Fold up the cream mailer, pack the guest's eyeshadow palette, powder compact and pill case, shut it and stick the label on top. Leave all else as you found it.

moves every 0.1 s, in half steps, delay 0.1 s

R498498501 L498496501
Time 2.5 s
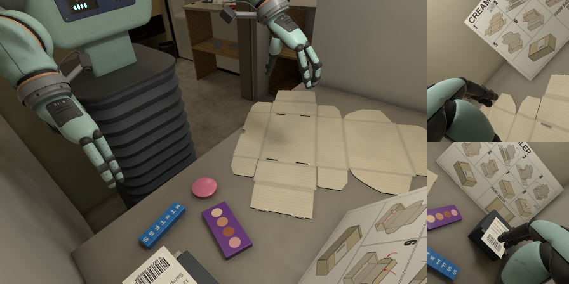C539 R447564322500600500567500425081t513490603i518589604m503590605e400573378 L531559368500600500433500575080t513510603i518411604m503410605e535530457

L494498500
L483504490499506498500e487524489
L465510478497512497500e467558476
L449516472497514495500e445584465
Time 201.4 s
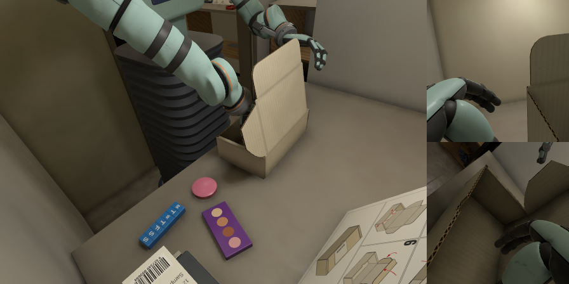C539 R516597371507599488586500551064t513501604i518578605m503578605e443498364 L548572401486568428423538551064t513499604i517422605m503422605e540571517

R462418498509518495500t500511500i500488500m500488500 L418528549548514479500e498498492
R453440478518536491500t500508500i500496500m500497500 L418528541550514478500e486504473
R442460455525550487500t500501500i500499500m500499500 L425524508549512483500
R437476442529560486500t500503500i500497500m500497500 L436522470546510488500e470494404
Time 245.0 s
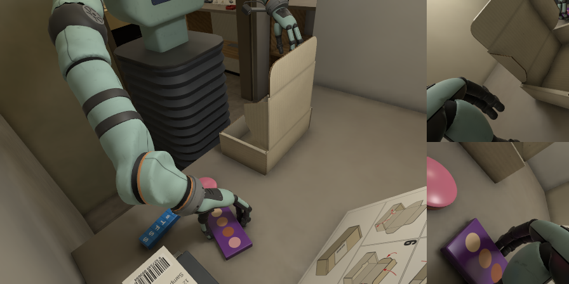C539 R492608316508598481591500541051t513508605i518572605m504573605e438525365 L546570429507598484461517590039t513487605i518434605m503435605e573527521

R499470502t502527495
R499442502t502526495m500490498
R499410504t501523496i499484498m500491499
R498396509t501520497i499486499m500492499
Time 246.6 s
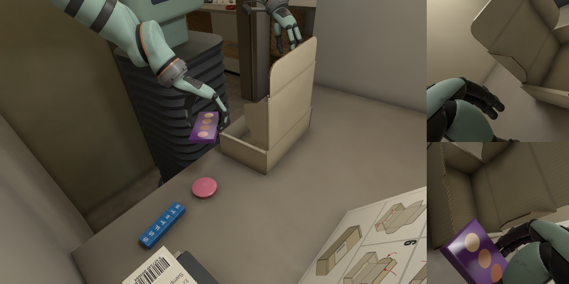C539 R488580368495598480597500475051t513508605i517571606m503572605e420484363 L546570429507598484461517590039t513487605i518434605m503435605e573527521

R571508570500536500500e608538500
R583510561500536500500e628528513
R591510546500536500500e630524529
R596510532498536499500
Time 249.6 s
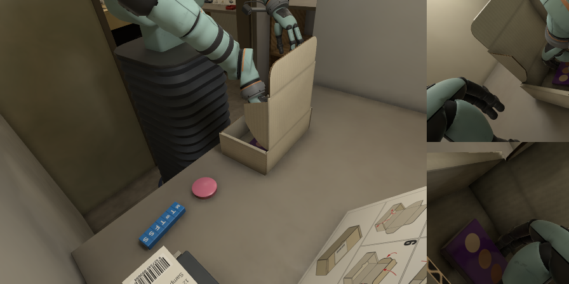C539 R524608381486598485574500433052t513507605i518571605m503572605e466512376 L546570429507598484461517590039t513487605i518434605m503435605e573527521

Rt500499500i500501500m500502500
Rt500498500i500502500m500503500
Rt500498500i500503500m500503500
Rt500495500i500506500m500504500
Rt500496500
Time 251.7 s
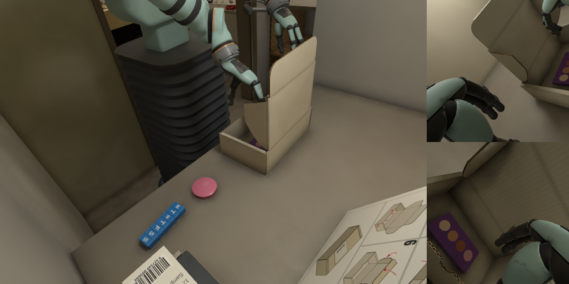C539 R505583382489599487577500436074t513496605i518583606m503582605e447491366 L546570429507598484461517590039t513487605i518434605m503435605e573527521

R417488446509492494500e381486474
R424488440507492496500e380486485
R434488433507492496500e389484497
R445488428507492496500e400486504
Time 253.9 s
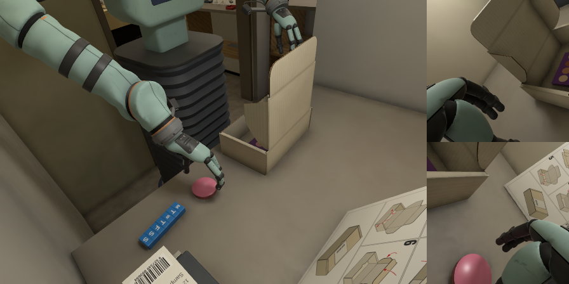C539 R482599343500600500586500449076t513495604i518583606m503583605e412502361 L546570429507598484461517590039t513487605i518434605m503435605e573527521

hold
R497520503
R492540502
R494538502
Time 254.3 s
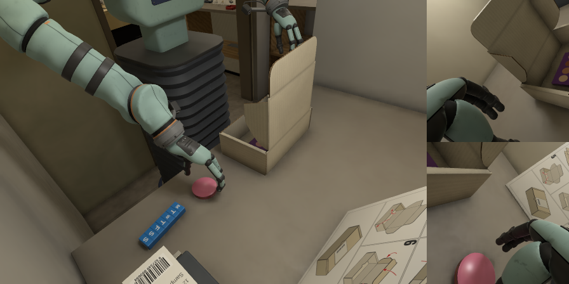C539 R481604343499600500586501449076t513495604i518583606m503583605e412506361 L546570429507598484461517590039t513487605i518434605m503435605e573527521

R499526502
R499512502
hold
hold
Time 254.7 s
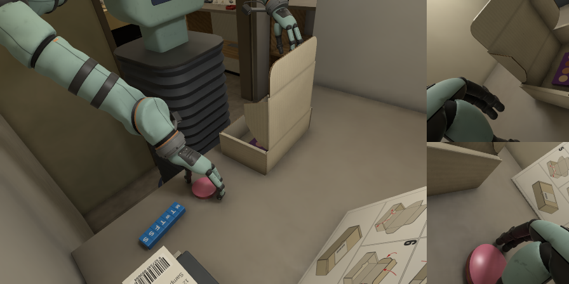C539 R481608343500600500586500449076t513495604i518583606m503583605e412510361 L546570429507598484461517590039t513487605i518434605m503435605e573527521

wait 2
Rt500503500i500498500m500497500
Rt500508500i500492500m500492500
Rt500512500i500489500m500488500
Rt500510500i500490500m500490500
Rt500504500i500499500m500499500
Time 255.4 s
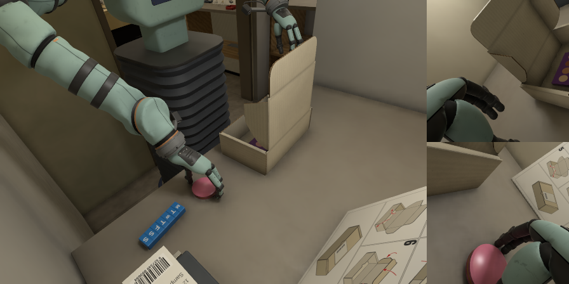C539 R481608343500600500586500449058t513504605i518575606m503575605e412510361 L546570429507598484461517590039t513487605i518434605m503435605e573527521

Rt500514499i500493499m500496499
Rt501525497i499485499m500492499
Rt502530494i499480497m500489498
R499494502t502526496i499483499
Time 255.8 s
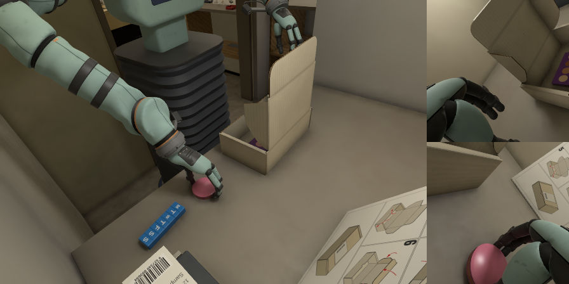C539 R481608343500600500586500449051t513508605i518572605m503572605e412510361 L546570429507598484461517590039t513487605i518434605m503435605e573527521

R501482502t502524496m501489499
R501462502t501520497i500486499m501491499e504466499
R501432502t501516498i500489499m501493499e498442501
R501406504t500513499i500492500m501494500e495422503
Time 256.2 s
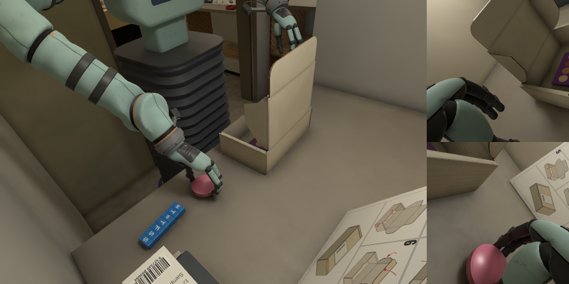C539 R481603343500600500586500449051t513508605i518572606m503572605e411502361 L546570429507598484461517590039t513487605i518434605m503435605e574527521

R500400506t500512499i499493500m500495500e490416511
R500406515t501511500e489426513
R501434543500504500500t501511499m500495499e487454512
R504460569500506500500t501513499i499492499e491480506
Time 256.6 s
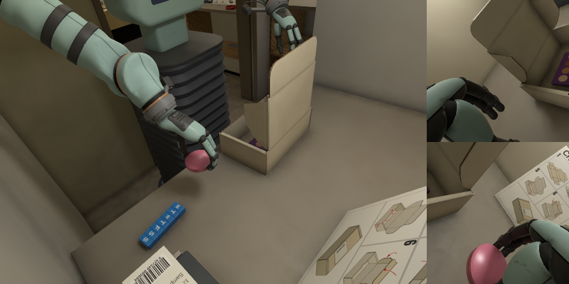C539 R481583346500600499585500448052t513507605i518572606m503572606e407487364 L546570429507598484461517590039t513487605i518434605m503435605e573527521

R513484586502508501500t501517498i499490499m501494499e506500498
R522496591502508501500t501518498i500489499
R538502589500508500500t501517498i500490499
R553504581500508500500t500515498
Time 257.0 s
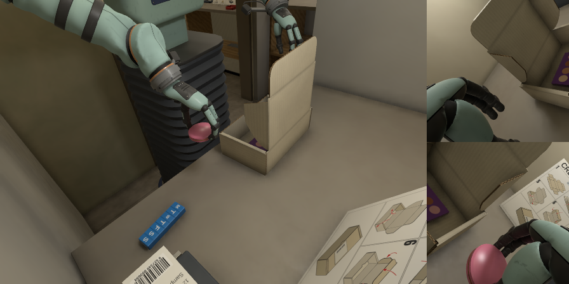C539 R485580364500600500582500443052t513507605i518572605m503571605e412490363 L546570429507598484461517590039t513487605i518434605m503435605e573527521

R565508574500508500500t500514499i499492500e597520492
R573508565500508500500t500513499i499493500m500495499
R582508552500508500500t501512499m500496499
R587512539500508500500t501511500i499493500
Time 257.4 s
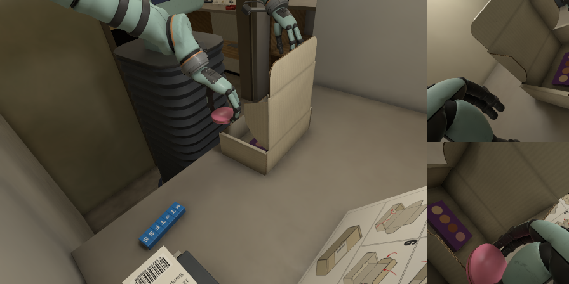C539 R501582379499600500578501438052t513507604i518572605m503572605e434494362 L546570429507599484461517590039t513487605i518434605m503435605e573527521

R593514521500508500500
R589512507499508498500e584518527
R554504502t500514499i500492500m501495500
R516498500t500518498i500489499m501494499
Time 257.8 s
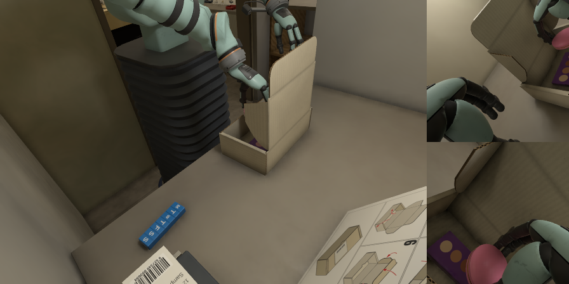C539 R520586383499600500574501433052t513507605i518572605m503572605e451498367 L546570429507598484461517590039t513487605i518434605m503435605e573527521

Rt501520497i500488499m501493499
Ri499488499m500493499
Rt501518498i499489499
Rt501516498i499491499m500494499
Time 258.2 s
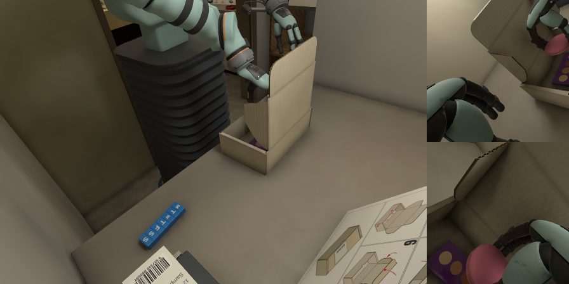C539 R521586383500600500574500433051t513508604i518572605m503572605e451498367 L546570429507598484461517590039t513487605i518434605m503435605e573527521

R498498501t501514499i499492500
Rt501512499i499493500m501495500
R496498501t501511500i499494500
Rm501496500
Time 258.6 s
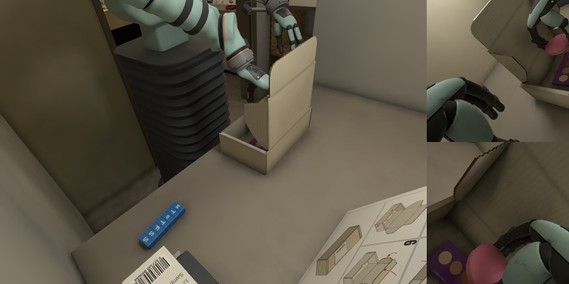C539 R521586383500600500574500433052t513507604i518572605m503572605e451499367 L546570429507598484461517590039t513487605i518434605m503435605e573527521

Rt500511499i499493499m500495499
Rt500514499i500491500
R503514497t501518498i500489499m500493499
R511544489
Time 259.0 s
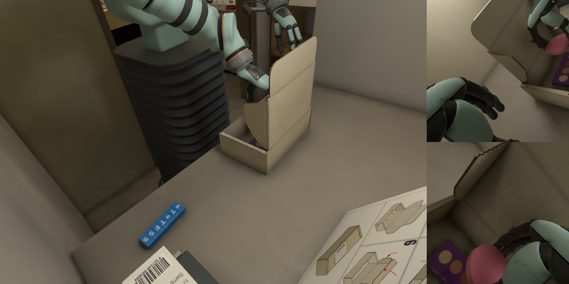C539 R521587383500600500574500433052t513507605i518572605m503571605e452500367 L546570429507598484461517590039t513487605i518434605m503435605e573527521

R511564489t501517498
R505568495t500515498i499491499m501495499
R499556498t500514499i499492500e512544507
R496536501t500513499i499493500
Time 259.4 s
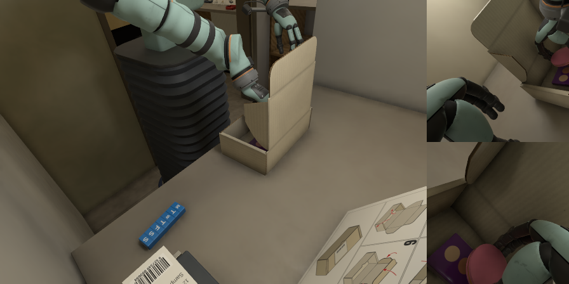C539 R523601381499600500574501433052t513507604i518571605m503571605e455511369 L546570429507598484461517590039t513487605i518434605m503435605e573527521

R497518503t500512499m500496499
R499504502i499493500m500496500
hold
hold
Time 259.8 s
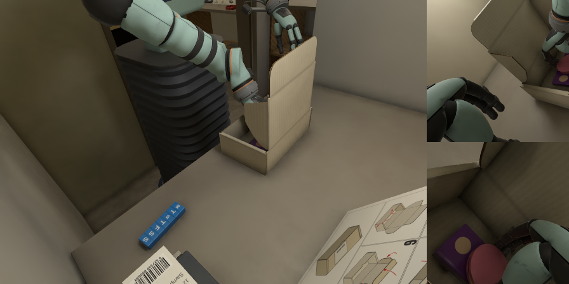C539 R523605381500600500574500433052t513507604i518572605m503572605e455513369 L546570429507598484461517590039t513487605i518434605m503435605e573527521

hold
Rt501506500i500496500m500497500
Rt501500500i501500500m500500499
Rt500499500i500501500m500501500
Rt500499500i500502500m500502500
Rt500498500i499502500m500503500
Rt500497500i500503500m500503500
Rt500494500i500505500m500505500
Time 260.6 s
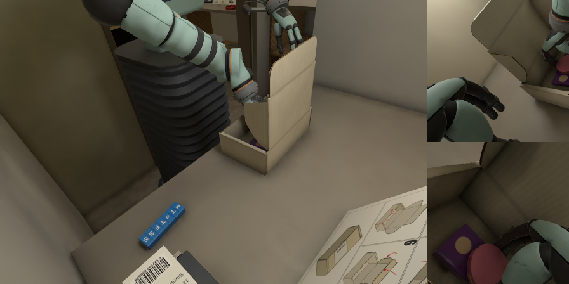C539 R523605381500600500574500433057t513505604i518574605m503575605e455513369 L546570429507598484461517590039t513487605i518434605m503435605e573527521

Rt500495500i500504500
Rt500497500
hold
R498474501m501500500
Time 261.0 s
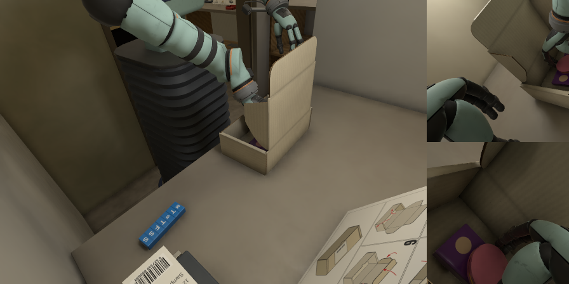C539 R523605381500600500574500433066t513500604i518579605m503579605e455513369 L546570429507598484461517590039t513487605i518434605m503435605e573527521

R498430501
R487408512e487430491
R467412530
R465438532
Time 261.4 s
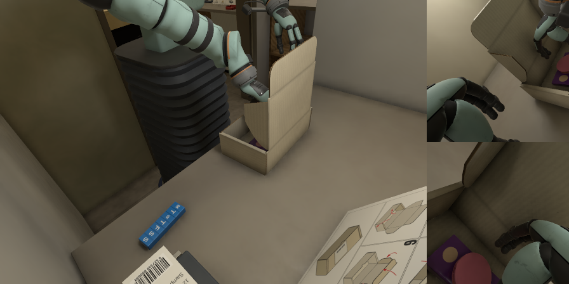C539 R521591382500600500574500433066t513500604i518579605m504579605e451500367 L546570429507598484461517590039t513487605i518434605m503435605e574527521

R482470517
hold
R498498501
hold
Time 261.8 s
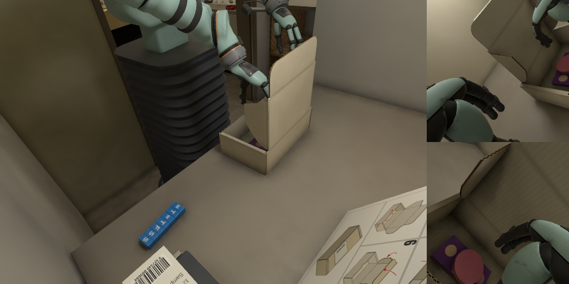C539 R517585386500600500574500433066t513500604i518579605m504579605e450498366 L546570429507598484461517590039t513487605i518434605m503435605e574527521

R474494497t500506500i500495500m500495500
R434488487
R408484473m500495500
R407484461500498500500t500505500i500495500m500495500e406476482
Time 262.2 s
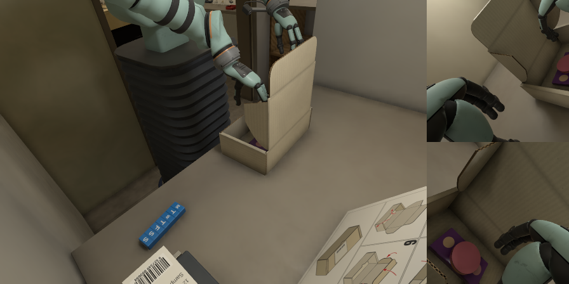C539 R508584383500600500574500433058t513504604i518575605m504575605e438496363 L546570429507598484461517590039t513487605i518434605m503435605e574527521

R414488449t500501500i500499500m500499500e404474491
R421488438501498502500t500509500i500495500m500497500e400478496
R428488432501498502500t500502500i500498500e402480504
R431488429t500508500i500495500m500497500e414478511
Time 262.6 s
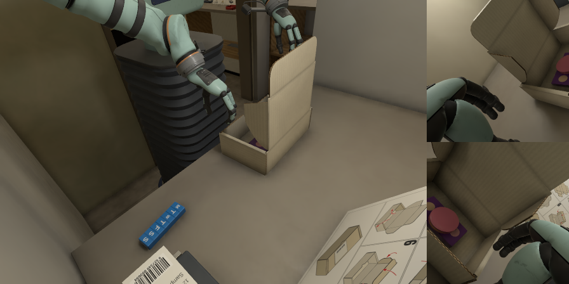C539 R490581371500600500575500434049t513509604i518571605m504572605e416491362 L546570429507598484461517590039t513487605i518434605m503435605e573527521

R438492423500498500500t500499500i500499500m500499500
R445492418
R448496415i500501500
R453496411500498500500t500498500
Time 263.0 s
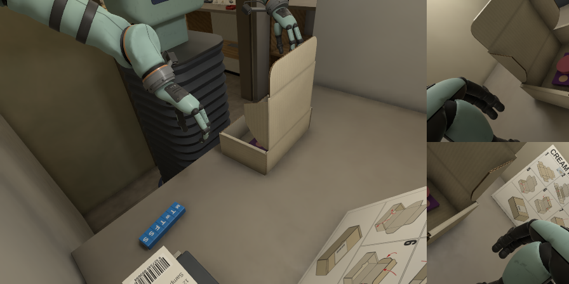C539 R476580353500600500576500435046t513511604i518569605m504570605e401488365 L546570429507598484461517590039t513487605i518434605m503435605e573527521

R455496411
R453496411e485498506
R454500415499498502500e490504503
R458506422e503508497
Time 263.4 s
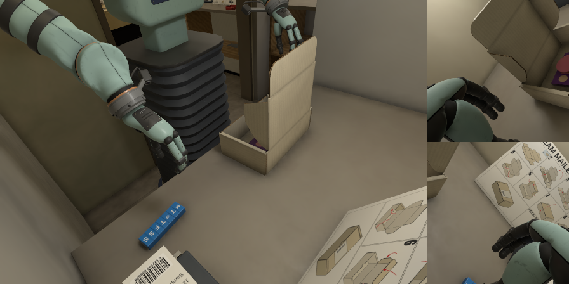C539 R466580333500600501577501436047t513509604i518569605m504570605e397487367 L546570429507598484461517590039t513487605i518434605m503435605e573527521

R469524440e514520490
R483550469
R494570491
R498580501
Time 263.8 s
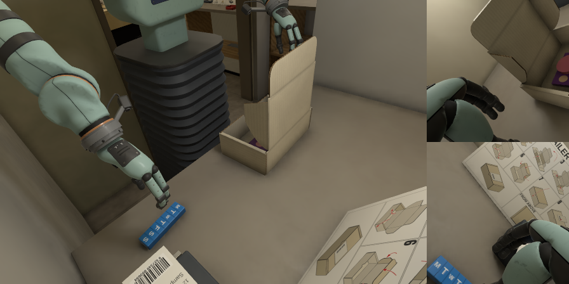C539 R461589321499600501578501437048t513509604i518569605m504570605e400495364 L546570429507598484461517590039t513487605i518434605m503435605e573527521

R499562504
R499526504498500499500
hold
hold
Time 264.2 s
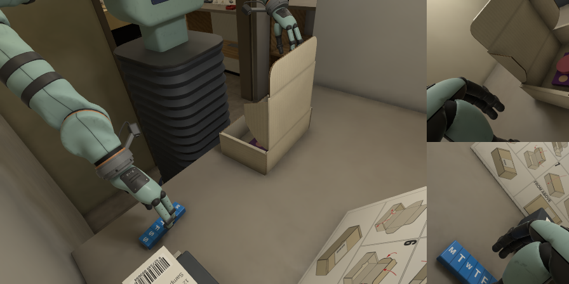C539 R460600321499600500578501437048t513509604i518569605m504570605e399503364 L546570429507599484461517590039t513487605i518434605m503435605e573527521

hold
R501498504
R501502502
R496518501
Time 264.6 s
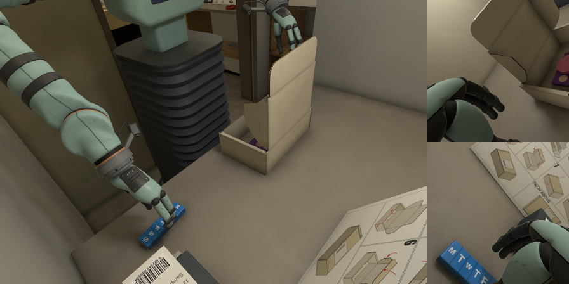C539 R461600321500600500578500437048t513509604i518569605m504570605e399503364 L546570429507598484461517590039t513487605i518434605m503435605e573527521

R492536500500502500500
R494536502
R499526502
R499512502
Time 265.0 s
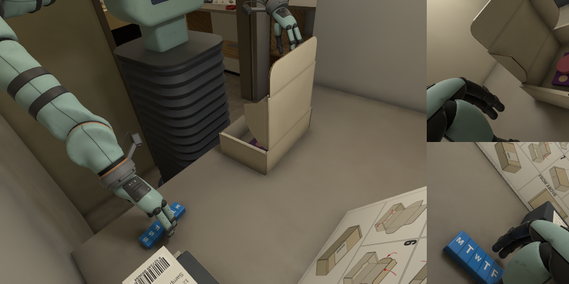C539 R460607321500600500577500436048t513509604i518569605m504570605e400510364 L546570429507598484461517590039t513487605i518434605m503435605e573527521

hold
hold
hold
hold
hold
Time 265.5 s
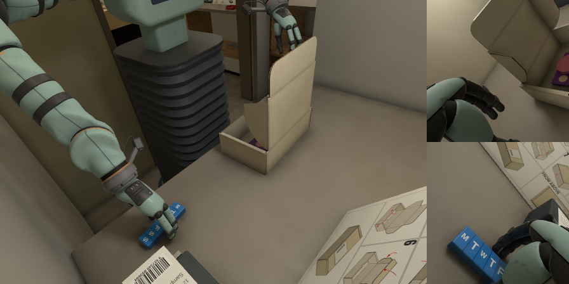C539 R459608321500600500577500436048t513509604i518569605m504570605e400511364 L546570429507598484461517590039t513487605i518434605m503435605e573527521

R501496504
R502496506
hold
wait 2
R501468502
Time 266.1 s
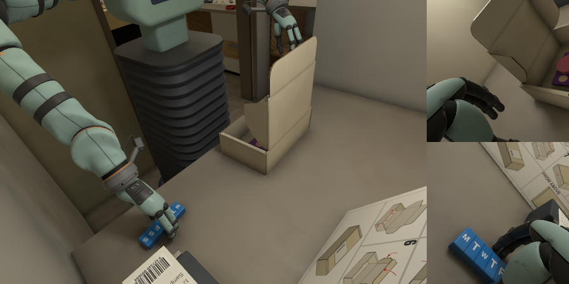C539 R460608322500600500577500436048t513509604i518569605m504570605e400511364 L546570429507598484461517590039t513487605i518434605m503435605e573527521

R501444504500498500500
R502456506500486500500
R503474503500476500500
R502486501500482500500
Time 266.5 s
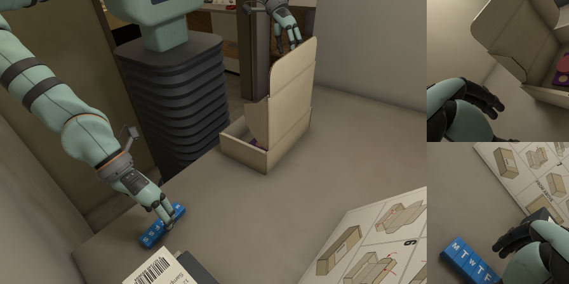C539 R460600322500600500581500442048t513509604i518569605m504570605e403501363 L546570429507598484461517590039t513487605i518434605m503435605e573527521

R500492500
hold
hold
hold
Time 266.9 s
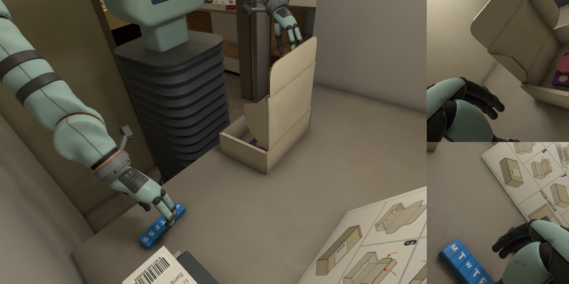C539 R460599321500600500584500446048t513509604i518569605m504570605e404499363 L546570429507599484461517590039t513487605i518434605m503435605e573527521

hold
R502520506500510500500
R498538507500518500500
R494536502500514500500
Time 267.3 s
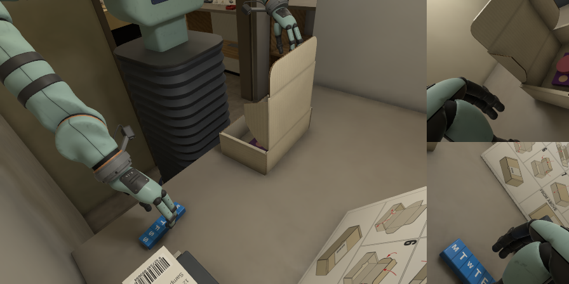C539 R460603322500600500582501442048t513509604i518569605m504570605e400506363 L546570429507598484461517590039t513487605i518434605m503435605e573527521

R496526499
R499514502
hold
hold
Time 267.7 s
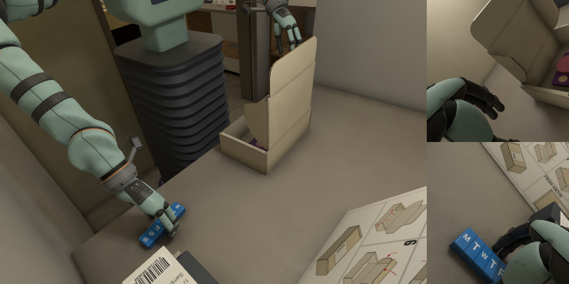C539 R460608322500600501579501439048t513509604i518569605m504570605e400511364 L546570429507599484461517590039t513487605i518434605m503435605e573527521

R499496502
Rt500503500i500497500m500497500
Rt500509500i500492500m500492500
Rt500512500i500488500m500488500
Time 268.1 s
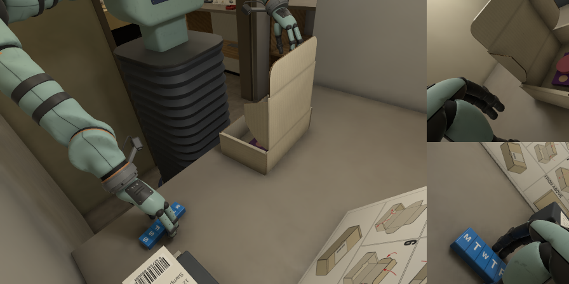C539 R460608322500600500579500439043t513512605i518567605m504567605e400511364 L546570429507598484461517590039t513487605i518434605m503435605e573527521

Rt500505500i500494500m500494500
Rt500508499i500495499m500498499
Rt501518495i500489497m500495498
Rt503528490i499482494m500491497
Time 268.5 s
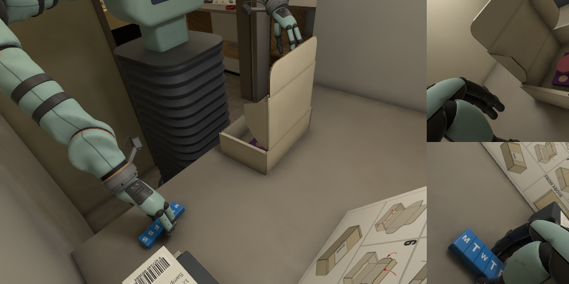C539 R460608322500600500579500439027t513521604i518559605m504560605e400511364 L546570429507598484461517590039t513487605i518434605m503435605e573527521

Rt503527490i499481494m500490497
R501494502m500490497
R501480502i500480493
R501458504i500481494
